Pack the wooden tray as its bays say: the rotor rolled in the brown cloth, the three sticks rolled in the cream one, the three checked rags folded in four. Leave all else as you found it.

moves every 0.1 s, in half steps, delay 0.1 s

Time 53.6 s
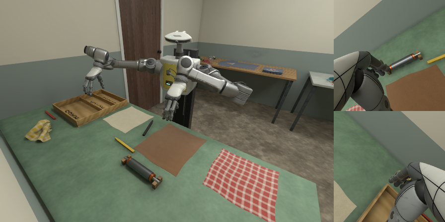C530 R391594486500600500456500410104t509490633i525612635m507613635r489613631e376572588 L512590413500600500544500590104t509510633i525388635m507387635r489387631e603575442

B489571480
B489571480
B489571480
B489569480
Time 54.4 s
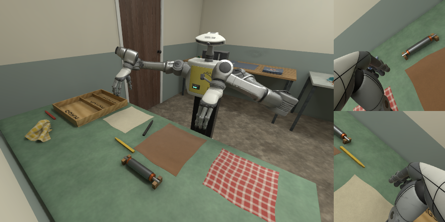C530 R437594484500600500446500416104t509490633i525612635m507613635r489613631e434572587 L548590398500600500554500584104t509510633i525388635m507387635r489387631e642575416

B493545487
B494538489
B495531491
B496523493
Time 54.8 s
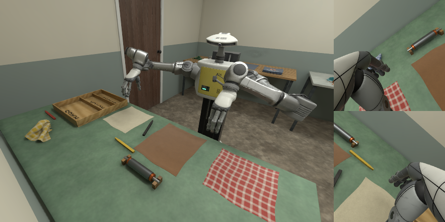C530 R451594482500600500443500418104t509490633i525612635m507613635r489613631e453572585 L559590392500600500557500582104t509510633i525388635m507387635r489387631e655575406

L499498504 B497514496
B499506499
hold
hold
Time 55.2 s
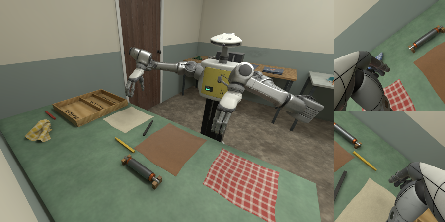C530 R456594482500600500442500418104t509490633i525612635m507613635r489613631e460572584 L563590390500600500558500582104t509510633i525388635m507387635r489387631e659575403

hold
hold
hold
hold
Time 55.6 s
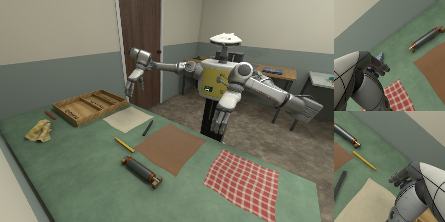C530 R455594482500600500442500418104t509490633i525612635m507613635r489613631e460572584 L562590391500600500558500582104t509510633i525388635m507387635r489387631e659575403

hold
L471500498499500502500t500499500i500502500m500501500r500502500
L441500495t500495501i500503501m500502500r500503500
L426502494497500500500t500498500i500501500m500501500r500501500
L426502494496502502500t500498500i500503500m500504500r500503500
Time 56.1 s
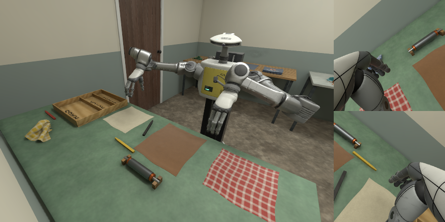C530 R455594482500600500442500418104t509490633i525612635m507613635r489613631e460572584 L556590390500600500558500581103t509508634i525389635m507388635r489389631e653575402

L431504495496502505500t500495501i500503501m500501500
L435504493496500505500t500498500i500501500m500501500r500501500
L436508491495500504500t500499500i500502500m500503500r500502500
L436508491t500495501i500503500m500503500r500504500
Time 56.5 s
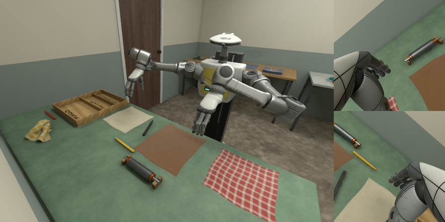C530 R455594482500600500442500418104t509490633i525612635m507613635r489613631e460572584 L540592388499600498558502581096t510504634i525392636m506391635r489391631e639576403

L436510491496500502500t500499500i500499500m500501500r500501500
L437510490496502505500t500498499i500502499m500503500r500503500
L440512489496502505500t499500500i500501500m500501500
L443514489496500505500t500490501i500506501m500505500r500504500
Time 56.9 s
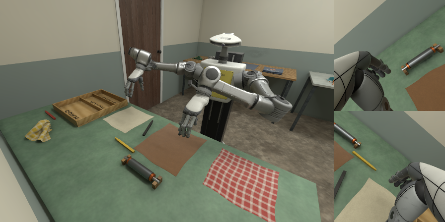C530 R455594482500600500442500418104t509490633i525612635m507613635r489613631e460572584 L526594386498600496559505581092t510501634i525394636m506393635r489394631e627576405

L445514490495500504500t500498500i500501500m500503500r500502500
L445514490495500504500t500499499i500502499m500505500r500503500
L446514488496502505500t500502499i500501499
L448516485t500498500i500503500m500504500r500504500e455498519
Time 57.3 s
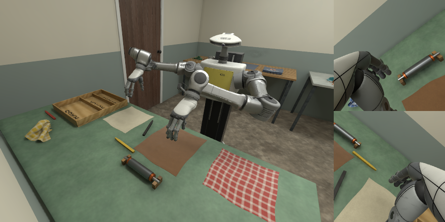C530 R455594482500600500442500418104t509490633i525612635m507613635r489613631e460572584 L513597383496600494559507580084t511498634i525398636m506398635r489398631e616577408

L448518485495500504500t500495500m500502500
L450518487495500504500t500487500i500507501m500504500r500503500
L453518486496500505500t500499500i500502500m500502500
L454518485496500505500t500499500r500502500
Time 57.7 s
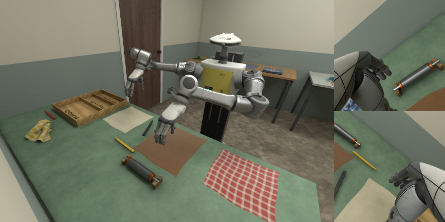C530 R455594482500600500442500418104t509490633i525612635m507613635r489613631e460572584 L501601380495600492560510580074t512492634i525402636m506402635r489402631e606577412

L455524486495500504500t499504500i500500499m500501500
L457530484495500504500i500500499
L458536483496500505500t500501500i500499500r500501500
L459540484496500505500t500495500i500502501m500501500r500501500
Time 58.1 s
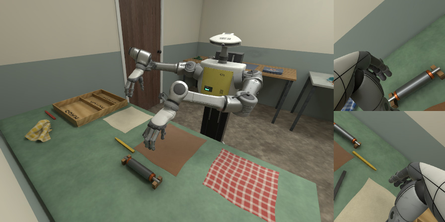C530 R455594482500600500442500418104t509490633i525612635m507613635r489613631e460572584 L491606376493599490560512579073t511493634i525404635m506404635r489404631e597578418

L462546483495500504500t500501499i500503500m500501500
L462550483495500504500t500499500i500502500m500501500r500501500
L463554482t500492500i500505500m500504500r500501500
L468550483496500505500t500500501i500501500m500501500
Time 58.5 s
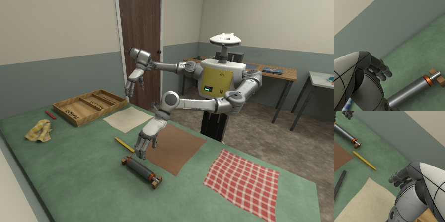C530 R455594482500600500442500418104t509490633i525612635m507613635r489613631e460572584 L482616373491599488559515579071t512492634i525406635m506405635r489405631e587581426

L482530491t500502500
Li500498500
hold
hold
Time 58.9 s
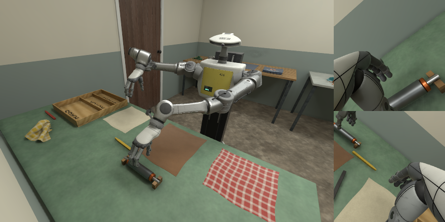C530 R455594482500600500442500418104t509490633i525612635m507613635r489613631e460572584 L476623370490599487559517579069t512491634i525407636m506406635r489405631e579583434

L506500502
hold
L508498503
L511496506
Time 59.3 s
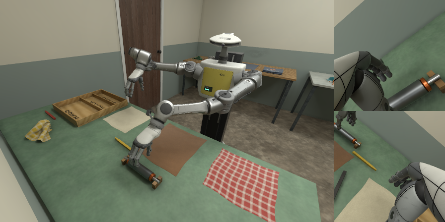C530 R455594482500600500442500418104t509490633i525612635m507613635r489613631e460572584 L476623370490599486559517579069t512491634i525406636m506406635r489405631e579583434

hold
L508498503
hold
hold
L502512497i500501500m500501500r500501500
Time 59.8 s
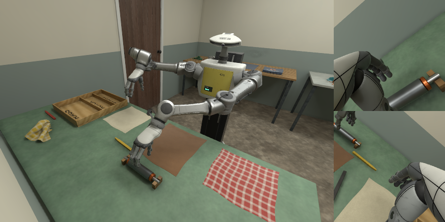C530 R455594482500600500442500418104t509490633i525612635m507613635r489613631e460572584 L477623370489599486559517579069t512491634i525406636m506406635r489405631e581584432

L499526492t500496500r500502500
L498532493t500499500
L498532496t500498500i500503500m500502500r500503500e456496554
L503530500t500495500m500502500e461496548
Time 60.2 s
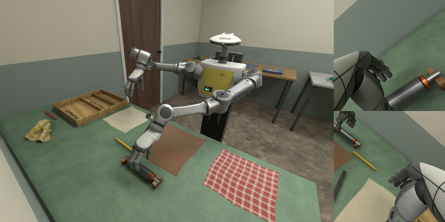C530 R455594482500600500442500418104t509490633i525612635m507613635r489613631e460572584 L476628369490599487559517579067t512489634i525407636m506407635r489407631e576585437

L504522501t500500499i500500499m500501500r500501500e480492530
L508528506t500498500i500502500m500503500r500502500e490496510
L513528500t500497500i500503500m500502500r500502500e501492498
L514522501t500499500i500502500e506494492
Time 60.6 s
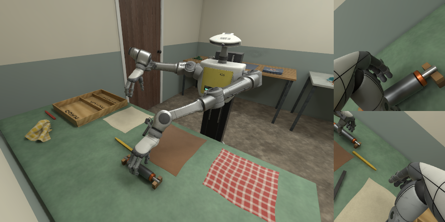C530 R455594482500600500442500418104t509490633i525612635m507613635r489613631e460572584 L475635368489599486559517579063t512488634i525409635m506409635r489409631e571583444

L517510501t500497500i500502500m500501500e503498492
Lt500501500i501500500e500500497
Li501500500
Li500499500
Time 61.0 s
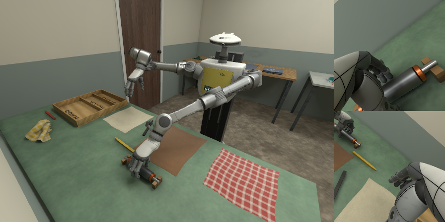C530 R455594482500600500442500418104t509490633i525612635m507613635r489613631e460572584 L476638367489599486559517579058t513485634i525412635m506411635r489411631e571582443

hold
hold
L508492506
L508490506
hold
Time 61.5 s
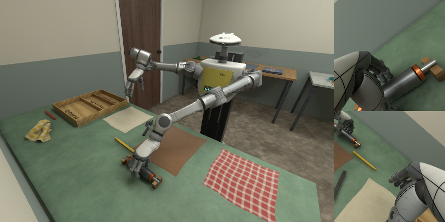C530 R455594482500600500442500418104t509490633i525612635m507613635r489613631e460572584 L475638368489599486559517579059t513486634i525411635m506411635r489411631e571582443

hold
Lt500499500i500501500m500501500r500501500
Lt501496500i500504500m500504500r500504500
Lt501493500i500508500m500508500r500507500
Lt502490500i500510500m500510500r500510500
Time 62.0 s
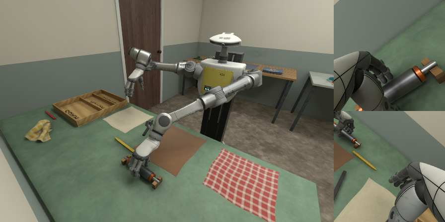C530 R455594482500600500442500418104t509490633i525612635m507613635r489613631e460572584 L475638368489599486559517579054t513484634i525414635m506414635r489413631e571581443

Lt502489500i500511500m500510500r500511500
Lt502490500i500510500m500510500r500511500
Lt501496500i500505500m500505500r500505500
Lt500494499i499504499m500502499r500501500
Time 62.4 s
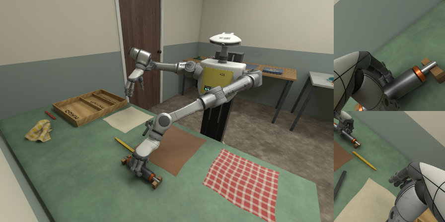C530 R455594482500600500442500418104t509490633i525612635m507613635r489613631e460572584 L475638368489599486559517579035t514475635i525425636m506424636r489425632e571581443

Lt501481495i499510497m500504497r500503499
Lt503470490i498516495m500508496r500505499
Lt503470490m500509497
Lt503469490i498518495m500511497
Lt503470490
Lt503470490
Lt503470490
Lt503469490
Lt503469490
L508494506t503469490
L508484506t503469489e503490492
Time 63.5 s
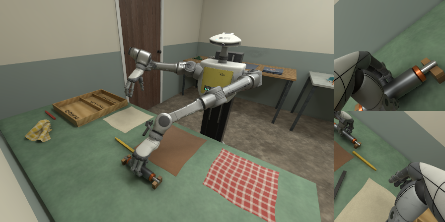C530 R455594482500600500442500418104t509490633i525612635m507613635r489613631e460572584 L475638368490599486559517579032t515473634i525426635m507425635r489425632e571581443

L509476505t503469489r500505498e507476485
L509468505t503469489e511470483
L511458506t503469489
L511456506t503468489r500503500
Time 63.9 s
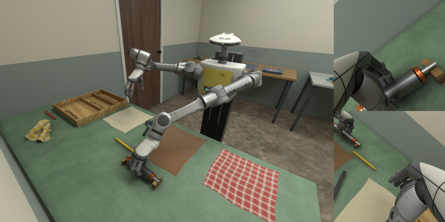C530 R455594481500600500442500418104t509490633i525612635m507613635r489613631e460572584 L475637368490599487559517579032t514474634i524426635m507426635r489426631e573577440

L512468504t502471490m500507499r500501500
L506484505t499494498i500504499
L506482502t496519507i502491504m500494503r500500501
L509486505t496518507m500493503
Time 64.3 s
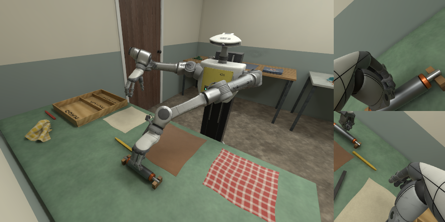C530 R455594482500600500442500418104t509490633i525612635m507613635r489613631e460572584 L475629368489599486559517579000t519450627i523439632m506437633r489430630e574572438

Lt497515505
L508496506i500498500
hold
hold
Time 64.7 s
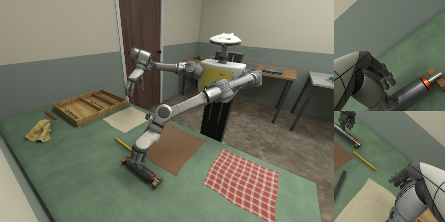C530 R455594482500600500442500418104t509490633i525612635m507613635r489613631e460572584 L475628368489598486559517579021t516468634i525431636m506430635r489429631e575570437

hold
hold
L509498505
L510500503
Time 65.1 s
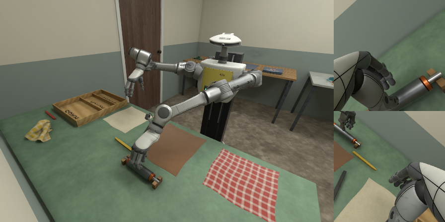C530 R455594482500600500442500418104t509490633i525612635m507613635r489613631e460572584 L475628368489599487559517579022t515468634i525431635m506430636r489429631e575570437

hold
L509498505
hold
hold
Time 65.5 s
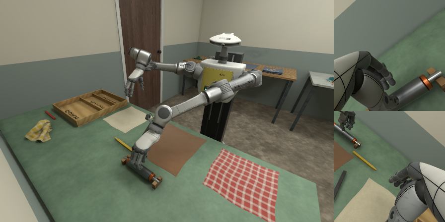C530 R455594482500600500442500418104t509490633i525612635m507613635r489613631e460572584 L476628368490599486559517579022t515468634i525431635m506430636r489429631e575570437

Lt500503500i500497500m500497500r500498500
L508498503t500501500i500499500m500499500r499500500
L508500503t499503500i500497500m500497500r500497500
Lt500501500i500499500m500499500r500499500
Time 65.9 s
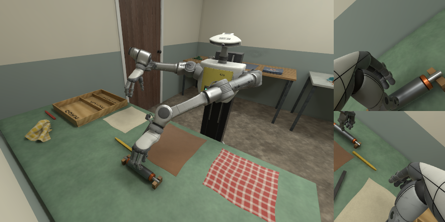C530 R455594482500600500442500418104t509490633i525612635m507613635r489613631e460572584 L476628368490599486559517579025t515470634i525429635m507429636r489429631e576570436

L506500505t499504500i500496500m500496500r500496500
L506500505t500501500i500499500m500500499r500499500
Lt499503500i500497500m500497500r500497500
L508498503t500501500i500500501m500499500r500499500
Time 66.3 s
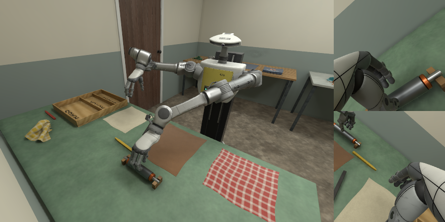C530 R455594482500600500442500418104t509490633i525612635m507613635r489613631e460572584 L476629368490599487559517579030t515473634i525426635m507426635r489425631e575570437

L508500503t499504500i500497500m500496500r500496500
Lt499506500i500494500m500494500r500494500
Lt499509500i500491500m500491500r500491500
Li500493500
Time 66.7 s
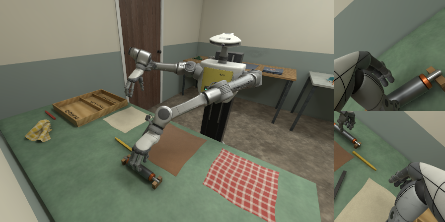C530 R455594482500600500442500418104t509490633i525612635m507613635r489613631e460572584 L476629368490599487559517579041t514478634i525421636m507420635r489420632e575571437

hold
hold
L509510505
L509524505
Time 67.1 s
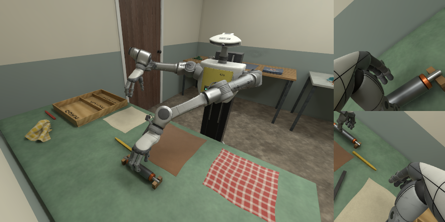C530 R455594482500600500442500418104t509490633i525612635m507613635r489613631e460572584 L476629368489599486559517579051t513483634i525416635m507415635r489415631e575571437

L508530503
L508530503
L508530503
L509528505
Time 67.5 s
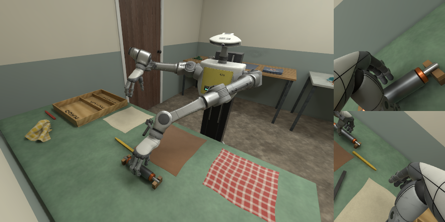C530 R455594482500600500442500418104t509490633i525612635m507613635r489613631e460572584 L476636368490599487559517579051t513483634i525416635m507415635r489415631e574576438

L511516506
L511504506
hold
hold
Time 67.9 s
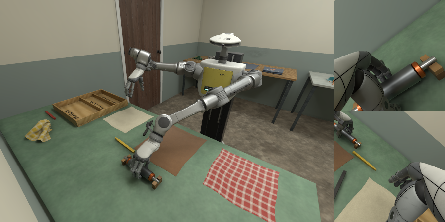C530 R455594482500600500442500418104t509490633i525612635m507613635r489613631e460572584 L476640368490599487559517579051t513483634i525416635m507415635r489415631e573581440

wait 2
Lt501495500i500504500m500503500r500504500
Lt501494500i500505500m500505500r500505500
Lt501494500i500505500m500505500r500505500
Lt501495500i500505500m500505500r500505500
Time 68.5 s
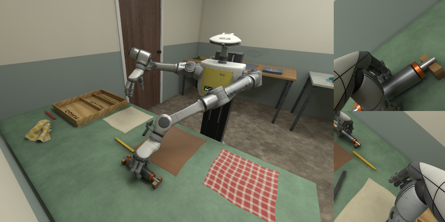C530 R455594482500600500442500418104t509490633i525612635m507613635r489613631e460572584 L476640368490599486559517579045t514479634i525419636m507418635r489418632e573580440

Lt501496500i500505500m500505500r500505500
Lt501496500i500505500m500505500r500501500
Lt501496500i500500499m500499500
Lt501496500i500499500m500499500
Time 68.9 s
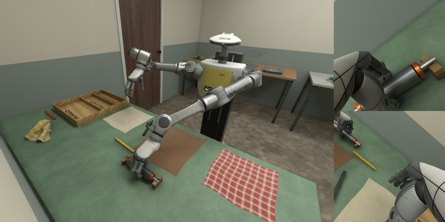C530 R455594482500600500442500418104t509490633i525612635m507613635r489613631e460572584 L476640368490599486559517579035t515474634i525423636m507423636r489422632e573580440

Lt501496500
Lt500499500m500501500
Lt501489497i499507499m500505499r500503499
Lt502478493i499513497m500508498r500504499
Lt503470489i498517495m500510497r500506499
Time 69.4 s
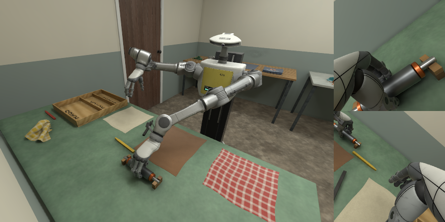C530 R455594482500600500442500418104t509490633i525612635m507613635r489613631e460572584 L476640368490599487559517579032t515470634i525423636m507422636r489421632e573580440

Lt503471489
Lt503471489i498517495m499510497
Lt502472490
Lt502472490r500506499
